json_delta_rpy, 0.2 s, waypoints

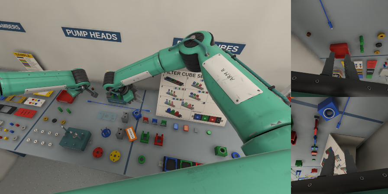R 596 -55 159, 7 -59 -81, 99 11 0, 22. L 697 288 157, 37 38 -85, -71 70 0, 22. Base. Camera 132 -11 756, 62 -10 -78, -17 -99 0

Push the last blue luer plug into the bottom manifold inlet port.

{"right": {"position": {"x": 9.1, "y": -22.6, "z": -24.0}, "rotation": {"roll": -0.1, "pitch": -0.4, "yaw": -6.0}}, "left": {"position": {"x": 24.2, "y": -4.4, "z": -24.4}, "rotation": {"roll": 0.0, "pitch": 0.1, "yaw": 4.5}}, "base": {"forward": 0.0, "left": -0.1, "turn_left": 0.0}}
